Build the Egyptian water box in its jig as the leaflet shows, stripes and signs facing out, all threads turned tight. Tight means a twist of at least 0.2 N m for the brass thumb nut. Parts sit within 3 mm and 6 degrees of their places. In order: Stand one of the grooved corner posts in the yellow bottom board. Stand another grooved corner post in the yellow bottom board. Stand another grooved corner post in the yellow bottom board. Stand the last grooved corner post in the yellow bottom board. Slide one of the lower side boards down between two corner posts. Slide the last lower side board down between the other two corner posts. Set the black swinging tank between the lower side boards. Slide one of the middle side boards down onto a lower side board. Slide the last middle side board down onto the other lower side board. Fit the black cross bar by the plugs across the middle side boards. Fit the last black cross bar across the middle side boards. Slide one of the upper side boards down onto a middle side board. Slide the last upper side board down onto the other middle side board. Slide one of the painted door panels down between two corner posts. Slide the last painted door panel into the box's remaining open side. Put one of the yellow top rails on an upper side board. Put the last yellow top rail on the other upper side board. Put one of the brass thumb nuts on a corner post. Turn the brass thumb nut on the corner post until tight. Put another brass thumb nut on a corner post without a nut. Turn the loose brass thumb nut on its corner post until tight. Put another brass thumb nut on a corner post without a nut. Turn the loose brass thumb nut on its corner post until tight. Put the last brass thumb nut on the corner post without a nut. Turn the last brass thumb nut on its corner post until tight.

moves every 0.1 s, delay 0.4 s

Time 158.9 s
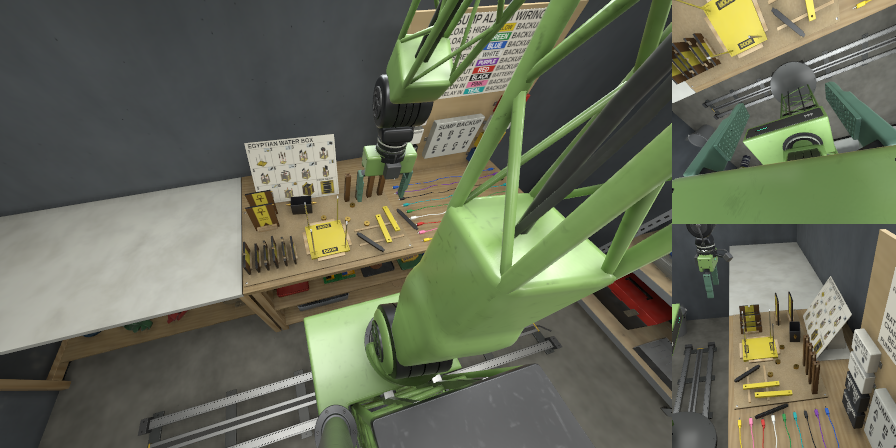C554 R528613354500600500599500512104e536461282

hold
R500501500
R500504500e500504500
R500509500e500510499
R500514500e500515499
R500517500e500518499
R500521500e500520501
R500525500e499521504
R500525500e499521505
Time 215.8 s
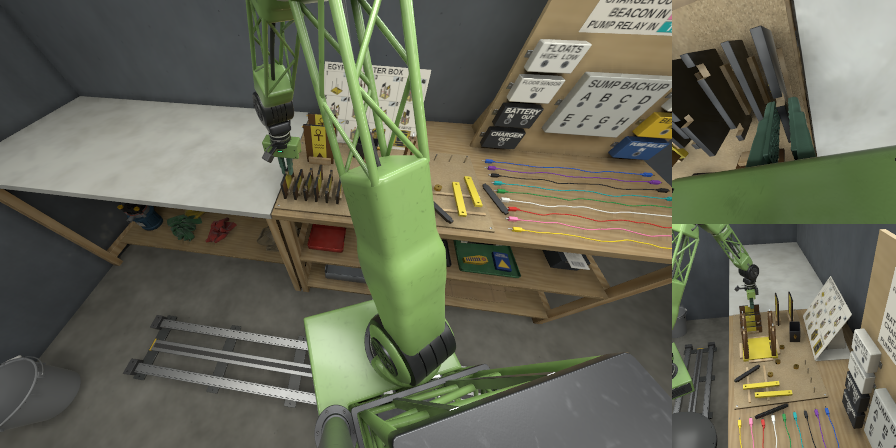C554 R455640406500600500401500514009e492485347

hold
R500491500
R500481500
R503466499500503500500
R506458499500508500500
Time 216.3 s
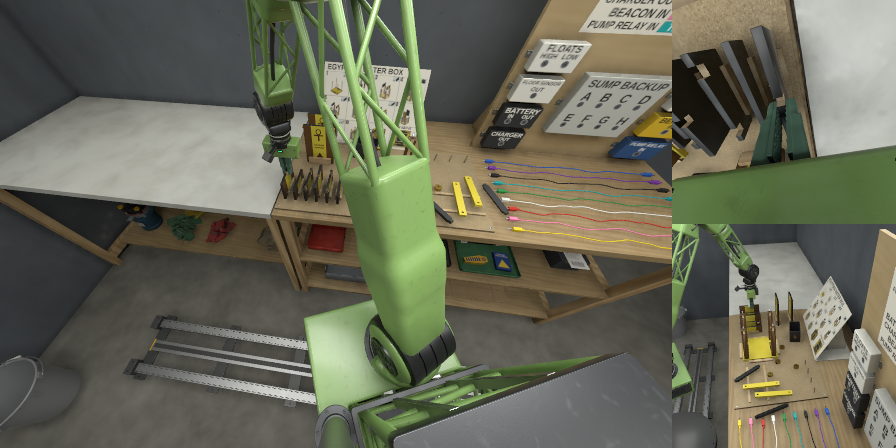C554 R455640406500600500401500514008e492485347

R514460498500518500500
R520469498500527500500
R524478497499531500500
R524482495499532499500
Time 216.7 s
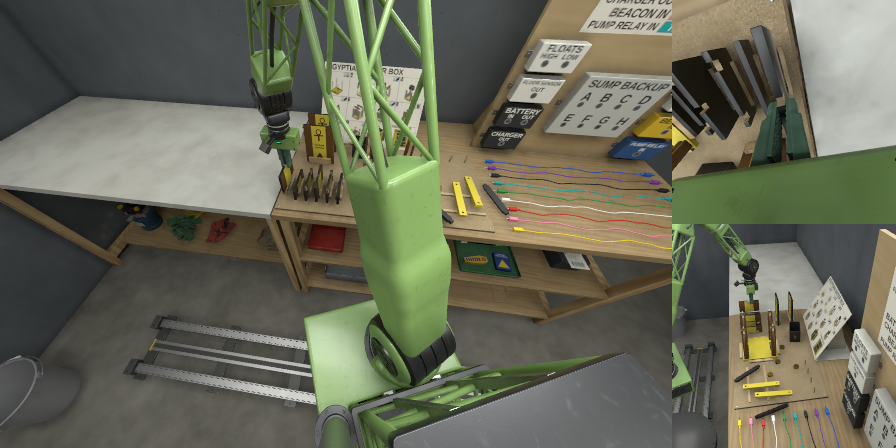C554 R456627406500600500402499519008e497479338

R524485497500532499500
R524485497500531500500
R525485496500532500500
R524485496500532500500
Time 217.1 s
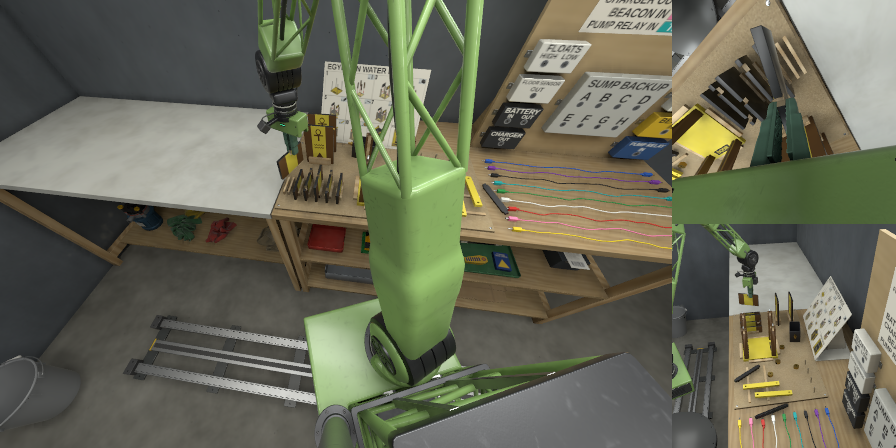C554 R466616404499600500420500560008e506474330

R524485496500532499500
R524484496499532499500
R524485497499531500500
R524484497500531500500
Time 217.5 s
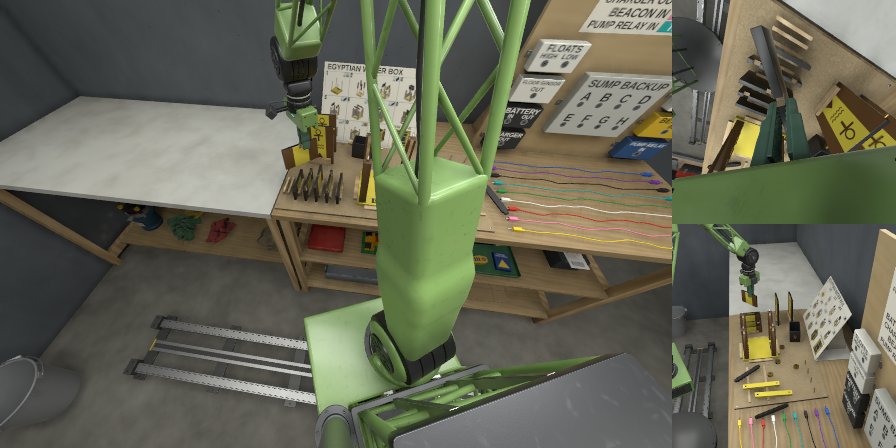C554 R477610403499600500456499590008e513470324

R524485496500532500500
R524485497500532500500
R524485497500532499500
R524484496500532499500
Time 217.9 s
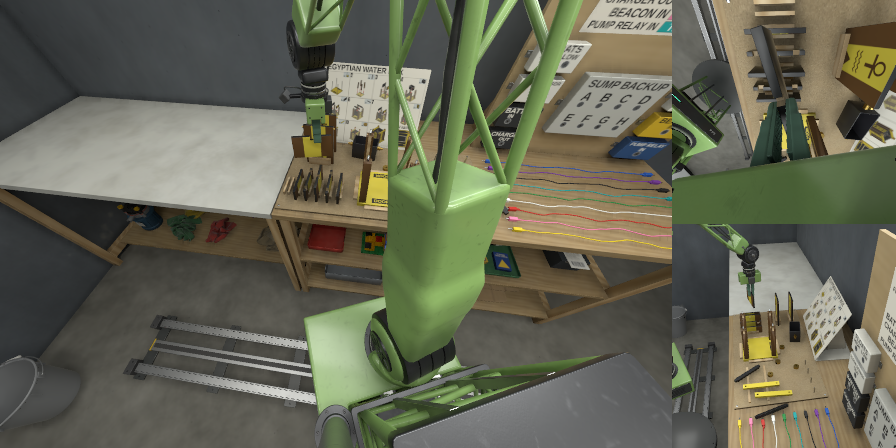C554 R487603401500600500503500600008e520467317

R524484496500532500500
R524485496500532500500
R524485497500531500500
R524484497500531500500
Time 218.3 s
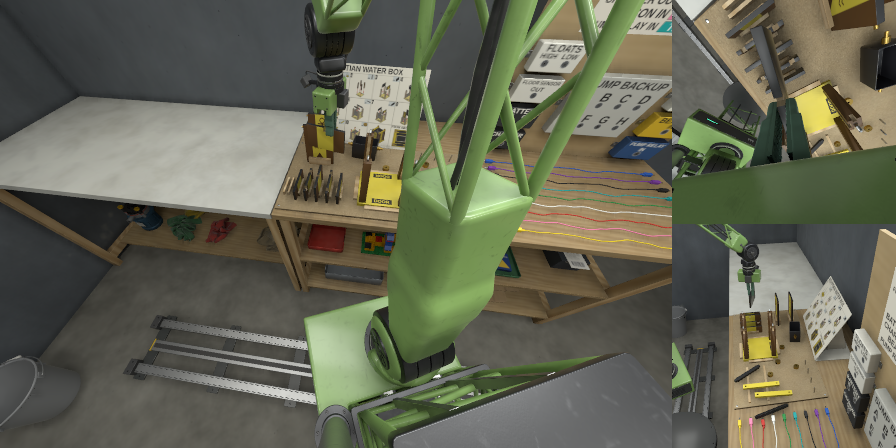C554 R498596400500600500549500587008e526465310

R524485497499532500500
R524485497499532499500
R524485496500532499500
R524488496500531500500
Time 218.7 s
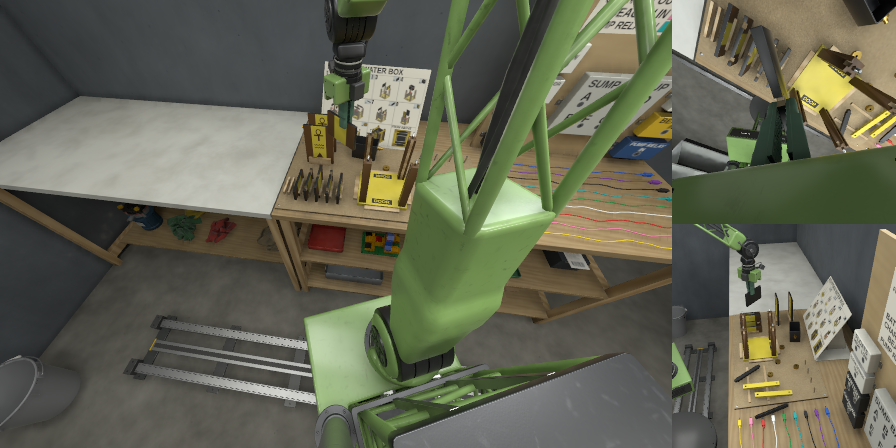C554 R508589398499600500584500554008e530463303

R521501496500528500500
R518515498500524500500
R511521499500515499500
R504519500
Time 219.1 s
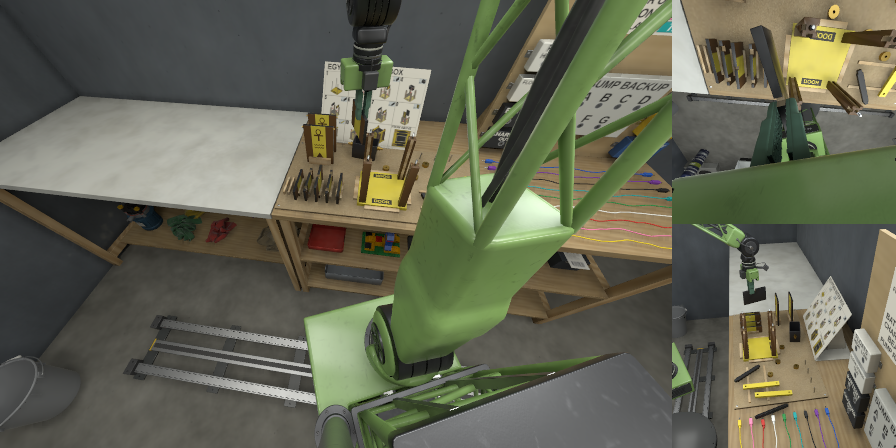C554 R518583396500600500600500509008e534462298

R500511499
R500504500500500500500
hold
hold
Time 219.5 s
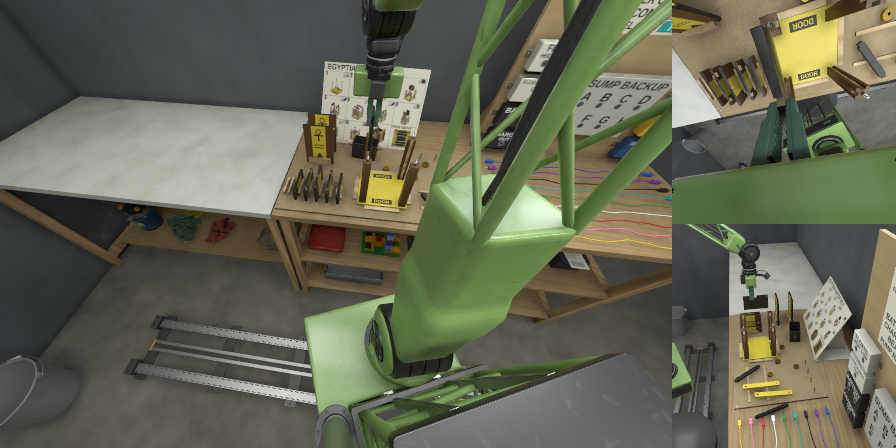C554 R523591396500600500599500486008e534463300

hold
hold
hold
R500504499
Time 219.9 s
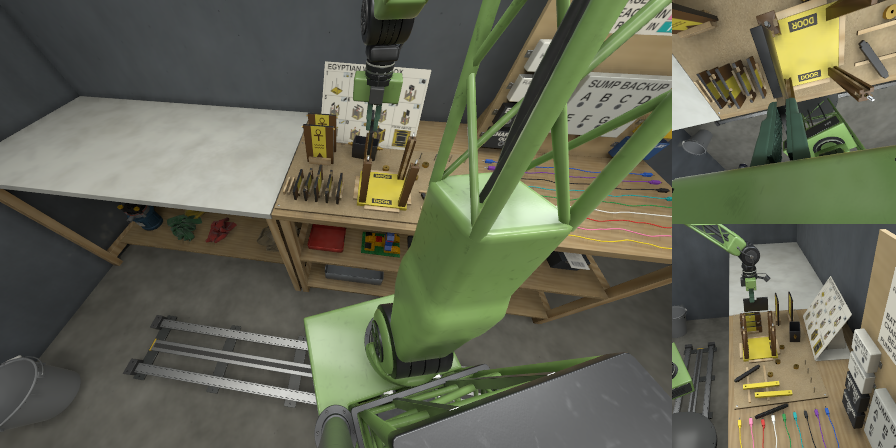C554 R523592396500600500599500486008e534463301

R501508499
R501510499
R500509500
R500507500
R500506500
R500504500
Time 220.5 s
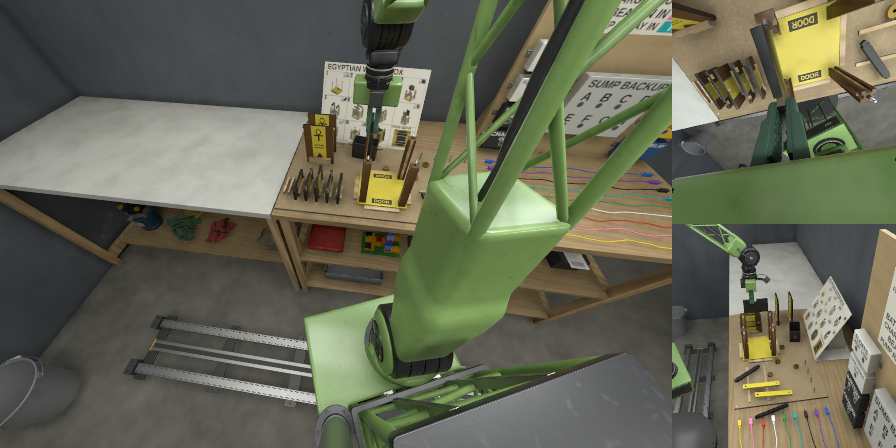C554 R524595395500600500599500486008e534463303

hold
hold
hold
hold
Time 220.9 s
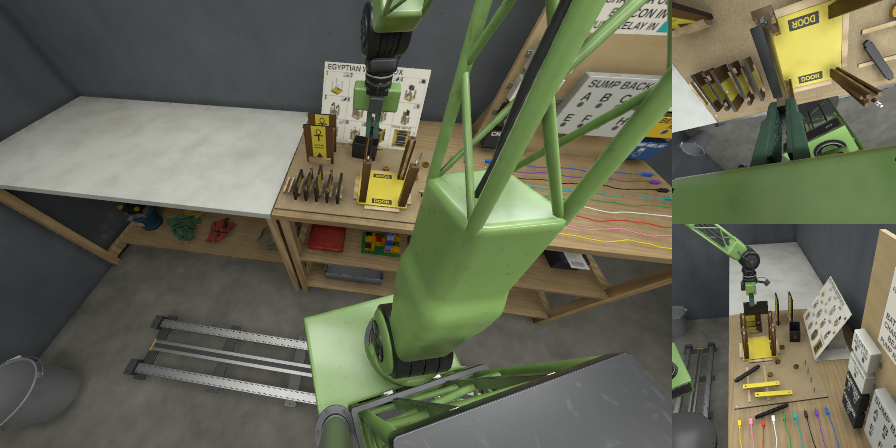C554 R524597395500600500599500486008e534464304

R500507500
R500516500
R500528500
R500535500
R500540500
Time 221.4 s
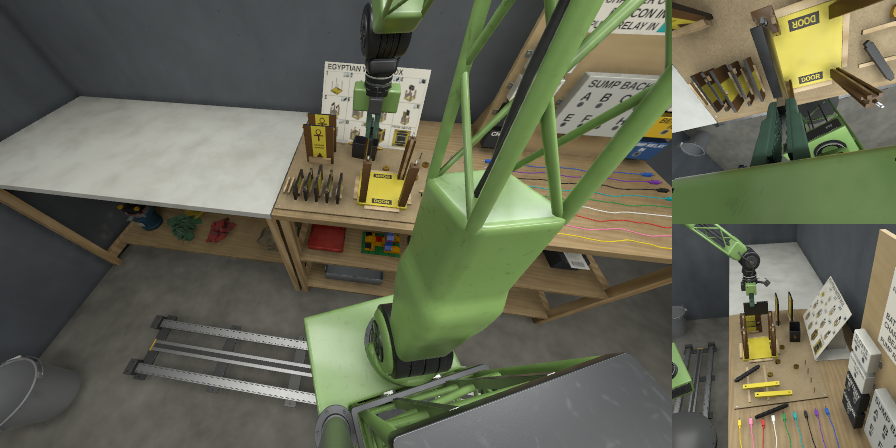C554 R524598395500600500599500486008e534464305

R500541500
R500541500
R500541500
R500537500
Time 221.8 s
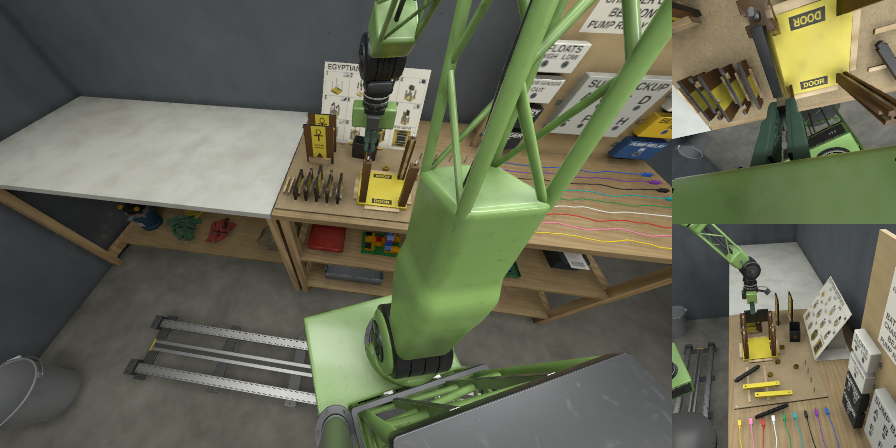C554 R524613395500600500599500486008e533466316

R500531500
R500521499
R500513500
R500506500
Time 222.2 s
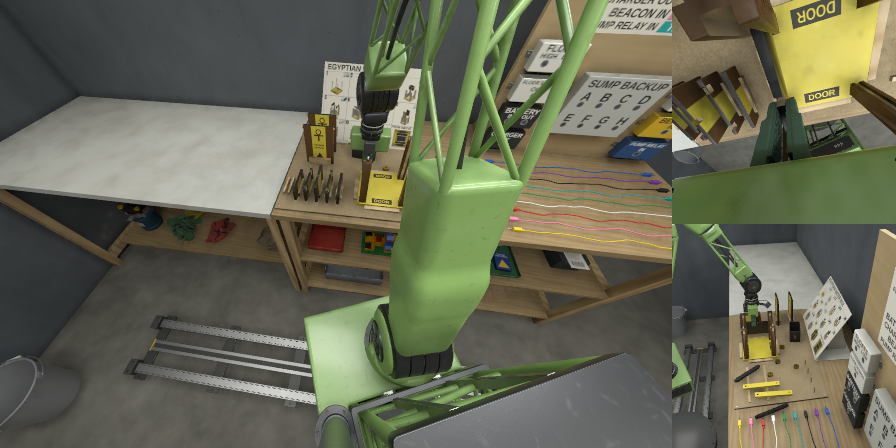C554 R524631395500600500599500486008e531471331

hold
hold
hold
hold
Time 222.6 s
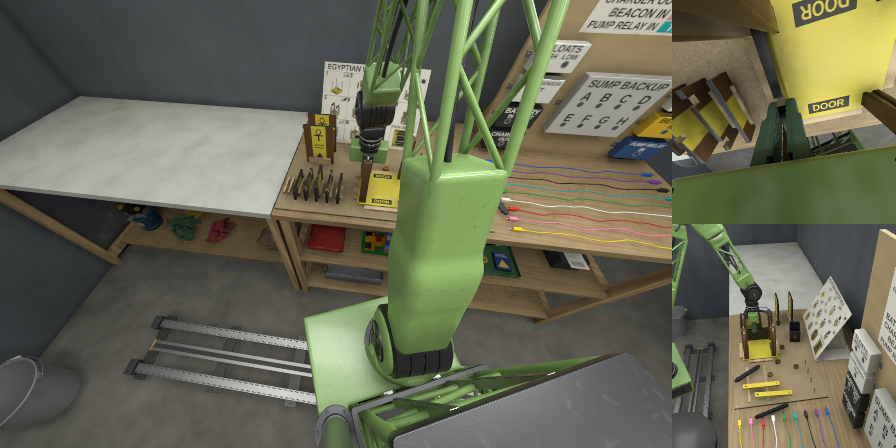C554 R524637395500600500599500486008e530474337

hold
R500500500500500500513
hold
hold
hold
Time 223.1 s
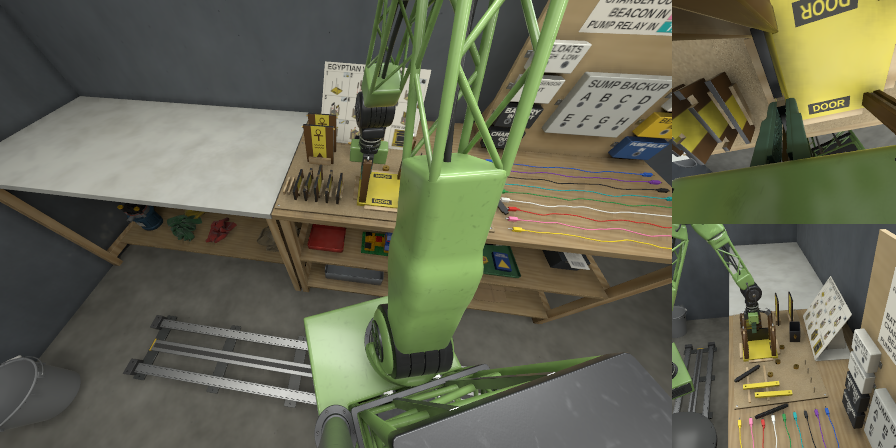C554 R524637395500600500599500486008e530474338

R500499500
R500493500
R499485500
R496473500
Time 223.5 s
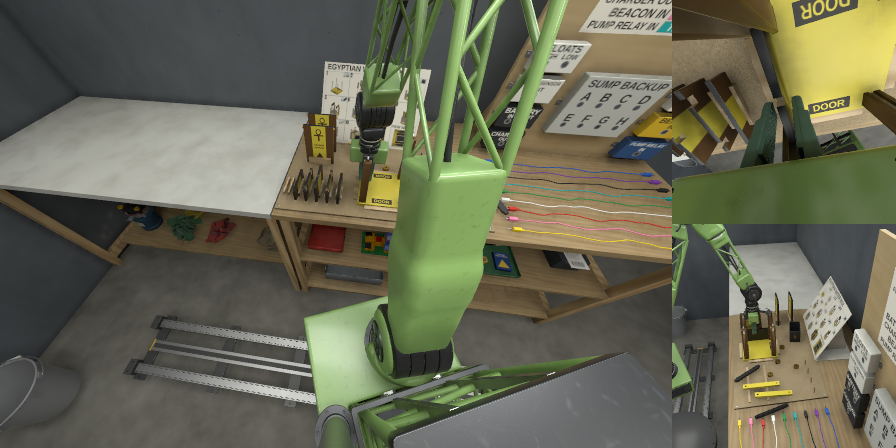C554 R524637395500600500599500486021e530474338

R490466500500500500503
R475471498
R461481498
R453492498
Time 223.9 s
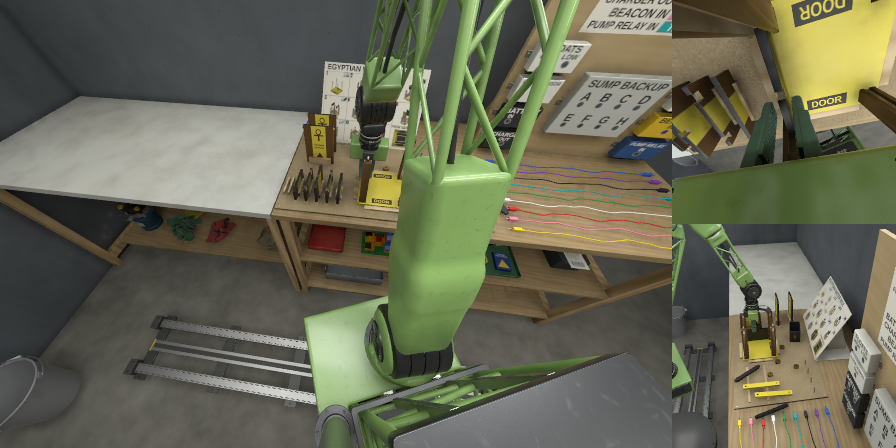C554 R523631395500600500599500486021e530471331

R452498498
R450502498
R451503497
R456508498
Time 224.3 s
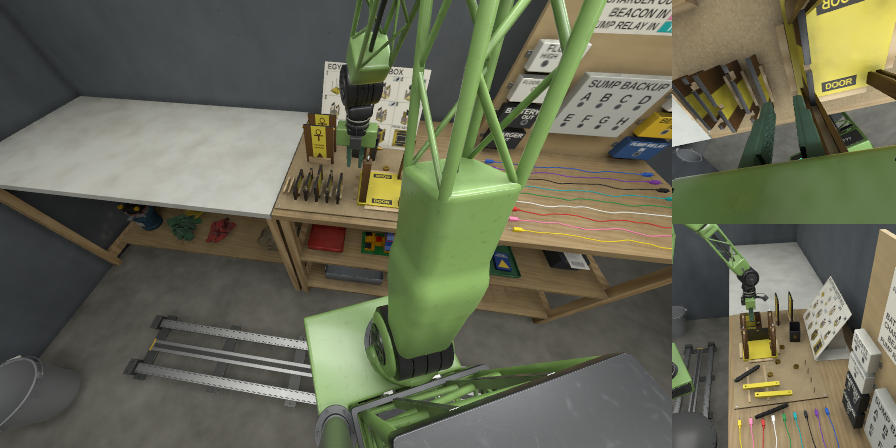C554 R508621395501600500599499486024e525469323

R464515499
R479518499
R492516499
R499509500
